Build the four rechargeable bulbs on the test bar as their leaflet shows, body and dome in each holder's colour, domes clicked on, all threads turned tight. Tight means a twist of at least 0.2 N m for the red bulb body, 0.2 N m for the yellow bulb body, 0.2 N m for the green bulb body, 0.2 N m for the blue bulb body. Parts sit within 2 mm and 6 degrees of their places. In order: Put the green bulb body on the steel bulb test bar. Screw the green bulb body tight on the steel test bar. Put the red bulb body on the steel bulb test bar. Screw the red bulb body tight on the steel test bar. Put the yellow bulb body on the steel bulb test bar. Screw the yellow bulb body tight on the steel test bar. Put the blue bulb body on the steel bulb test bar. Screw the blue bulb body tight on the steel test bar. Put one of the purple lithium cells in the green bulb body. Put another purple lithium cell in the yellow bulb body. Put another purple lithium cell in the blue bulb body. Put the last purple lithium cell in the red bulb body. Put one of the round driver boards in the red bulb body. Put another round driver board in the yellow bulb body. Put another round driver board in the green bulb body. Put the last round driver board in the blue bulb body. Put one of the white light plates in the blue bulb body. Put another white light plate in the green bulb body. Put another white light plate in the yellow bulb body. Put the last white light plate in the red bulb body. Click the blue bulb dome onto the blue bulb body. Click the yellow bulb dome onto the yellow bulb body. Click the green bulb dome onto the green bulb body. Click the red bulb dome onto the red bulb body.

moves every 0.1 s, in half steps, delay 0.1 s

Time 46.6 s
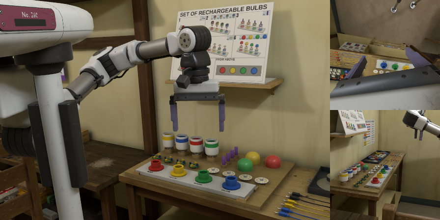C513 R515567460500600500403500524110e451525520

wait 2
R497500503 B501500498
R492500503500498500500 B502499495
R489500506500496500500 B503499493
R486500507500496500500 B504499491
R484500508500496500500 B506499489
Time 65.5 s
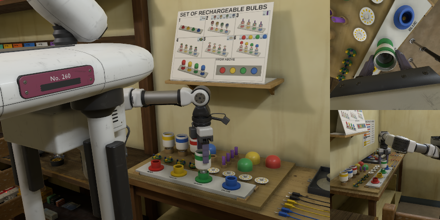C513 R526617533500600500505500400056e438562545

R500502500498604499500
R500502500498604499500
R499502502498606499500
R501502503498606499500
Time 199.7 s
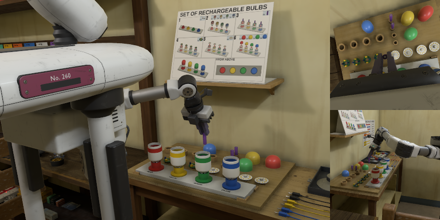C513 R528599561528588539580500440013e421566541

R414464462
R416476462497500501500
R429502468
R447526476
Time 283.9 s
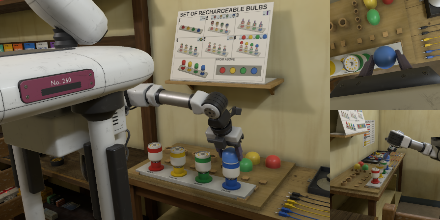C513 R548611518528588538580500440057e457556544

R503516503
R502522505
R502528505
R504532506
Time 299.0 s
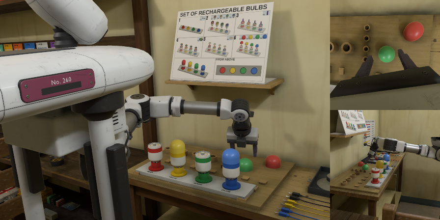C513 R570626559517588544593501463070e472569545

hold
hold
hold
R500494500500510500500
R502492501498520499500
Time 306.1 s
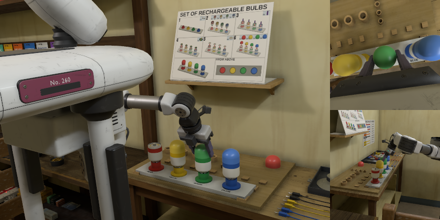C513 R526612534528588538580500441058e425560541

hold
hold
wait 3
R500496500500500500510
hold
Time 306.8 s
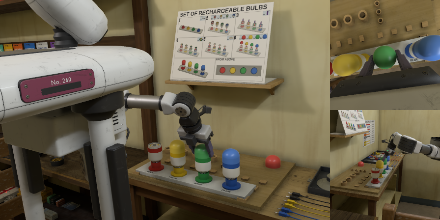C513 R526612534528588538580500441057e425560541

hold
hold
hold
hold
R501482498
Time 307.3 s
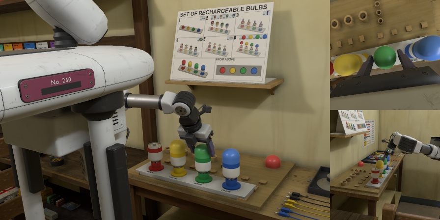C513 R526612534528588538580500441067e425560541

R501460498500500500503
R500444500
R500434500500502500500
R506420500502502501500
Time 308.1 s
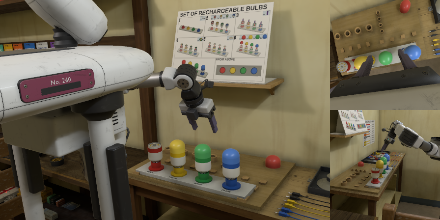C513 R530589534529588539579501439070e429549538

R592534513e602540530
R595552516502498501500e599538522
R591558521503496499500
R588560524503494499500
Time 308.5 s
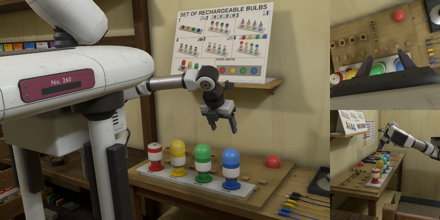C513 R551595538528587541580502440070e453555543

R584562527503492499500
R584562531501490498500
R583562535498488499500
R581558539498486499500
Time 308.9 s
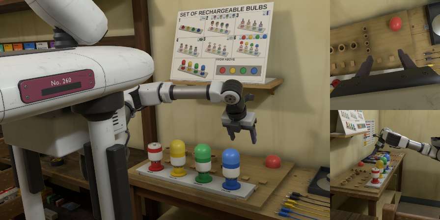C513 R567606543526587543583502444070e466559543

R582556543499484497500
R582552548499484497500
R580548551498484499500
R573540553498486499500
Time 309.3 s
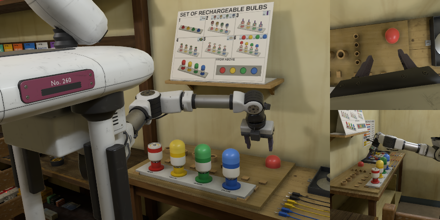C513 R585618552521587543589501454070e484566540

R563532551498488499500
R545524538499490497500
R528518527
R513512514
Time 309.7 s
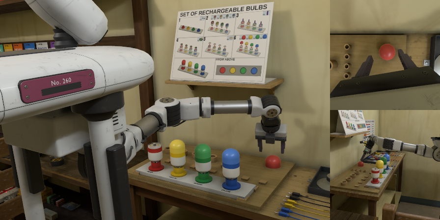C513 R598625562517588543593500462070e498572534

hold
hold
hold
hold
R499504502
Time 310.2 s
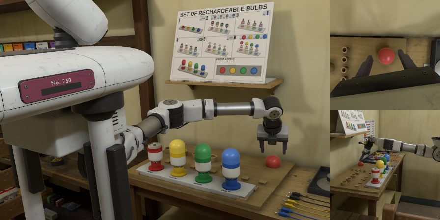C513 R600626563518588544593500463070e500573534

R499512502
R499530502
R499546502
R499550502
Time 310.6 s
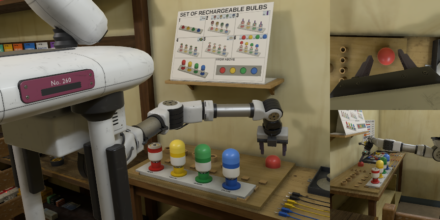C513 R600629564518588544593500463070e500574534

R500544500
R500524500500498500500
hold
R500500500
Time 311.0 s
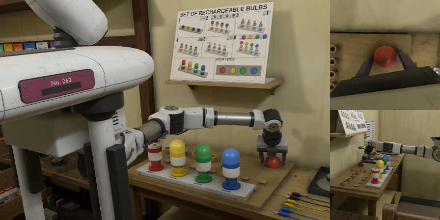C513 R600638564517588544593500463070e500579534

R501500498500500500480
hold
R500500500
hold
hold
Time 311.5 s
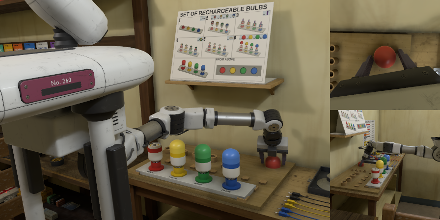C513 R600638564517588544593500464066e500579534

hold
hold
R500500500500500500492
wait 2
R491478501500502500500
R478454500
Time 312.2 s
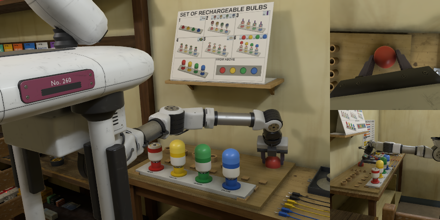C513 R599638564517588544593500463057e500579534

R452438501500502500500
R429436503499504502500
R413438505497506501500
R410442503497506501500
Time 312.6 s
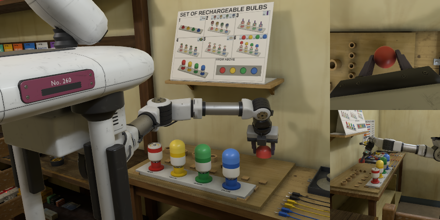C513 R588625564519588544592500461057e490572539

R405448503499506502500
R403452505499506502500
R401454504497506501500
R401458504497506501500
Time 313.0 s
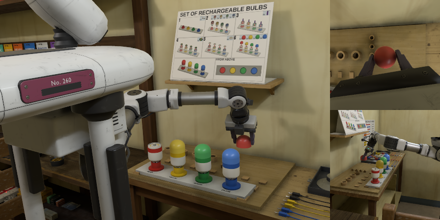C513 R568614564520588543590500456057e469564544

R401460504500506500500
R398462505500506500500
R398462505497506501500e395494492
R396466504497506501500
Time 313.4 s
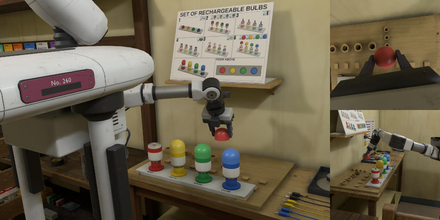C513 R547605565523588542588500452057e447560545

R396470504499508502500
R396470506500508500500
R394472505498506499500
R394476505498506499500
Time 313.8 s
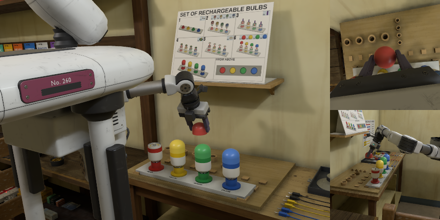C513 R522598566525588540585500447057e419560538

R394482503500506500500
R394488503499506502500
R392498504499506502500
R394510505500506500500
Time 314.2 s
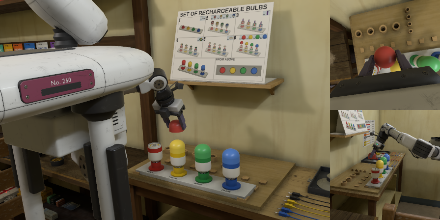C513 R502595566526588539583500444057e403562531

R407526504500506500500
R425542503
R454550502500502500500
R478544501
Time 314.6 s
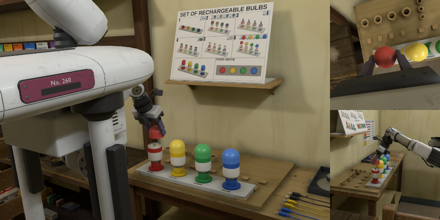C513 R484601566528588538581500441057e386571518

R493526501
hold
hold
hold
hold
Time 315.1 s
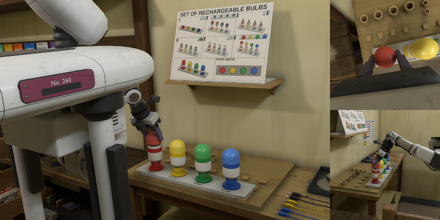C513 R482606566528588538581500441057e383576516

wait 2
R500508500
R500516500
R500518500
R500518500
R502516501
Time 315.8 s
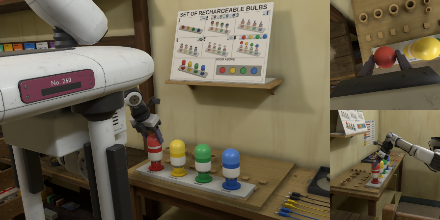C513 R482609567528588538581500441057e383577516

R502516501
R502516501e505514504
R502522501497502501500
R503528503
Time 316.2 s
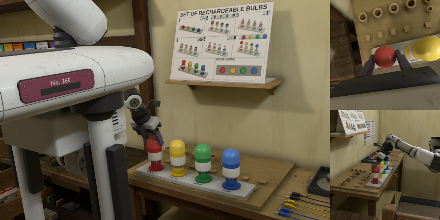C513 R482610567528588539581500441057e383578516

R505530504
R505532504
hold
hold
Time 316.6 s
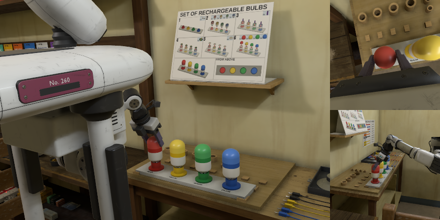C513 R482611567529587539580500440058e383580516

R503526503
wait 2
R502518501
R502510501
R501504498
R499498497
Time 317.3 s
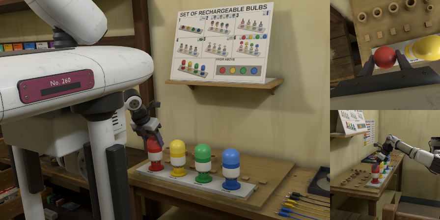C513 R482611567529588539580500440057e383580516

R499496497
hold
hold
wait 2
R499496497500498500510
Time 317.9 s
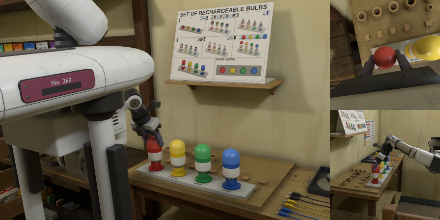C513 R482611567528588538580500440057e383579516

hold
hold
hold
hold
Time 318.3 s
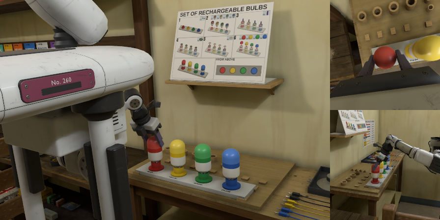C513 R482611567528588538580500440067e383579516

hold
hold
hold
R500482500
R500462500498500499522
